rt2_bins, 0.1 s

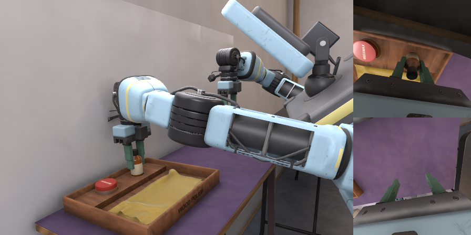R 437 -310 152, 0 0 -100, -25 -97 0, 70. L 664 63 60, -1 0 -100, -26 -97 1, 34. Base. Camera 289 733 327, 33 -93 -18, -94 -32 -6

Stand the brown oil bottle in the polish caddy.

0 128 128 128 128 128 128 93 127 128 128 128 128 128 120 128 128 128
